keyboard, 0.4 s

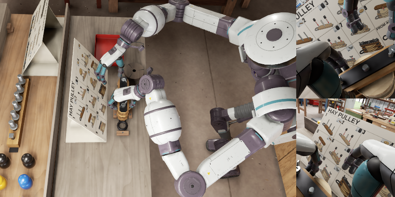R -65 1353 911, 2 94 -34, -90 -13 -42, 68, tips 8 8 152, 33 96 154, 9 96 154. L -1 1405 793, 0 100 0, 100 0 4, 53, tips 22 -21 153, 34 -95 155, 10 -95 155. Base. Camera 1507, 7 86 51, 100 -8 0

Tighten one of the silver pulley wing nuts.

R> r8 s1 z13 thumb 14 9 3 index 0 6 0 middle 0 5 0 L> r11 z10 thumb 0 8 0 index 0 -8 0 middle -1 -9 0
